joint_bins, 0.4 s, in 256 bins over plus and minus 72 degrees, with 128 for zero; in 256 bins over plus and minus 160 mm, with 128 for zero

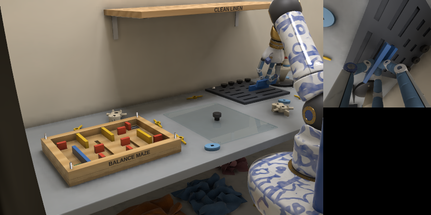R joints 13 37 -40 78 37 65 -56, 540 -319 63, 26 1 -97, 97 -4 26, 4, tips 0 -15 147, 7 5 145, -4 5 146. Torso joints 374. Base. Camera -450 831 433, 81 -50 -32, -54 -84 -3

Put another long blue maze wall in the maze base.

105 104 119 159 125 112 143 7 128 129 127 129 128 129 127 127 129 128 128 128 128
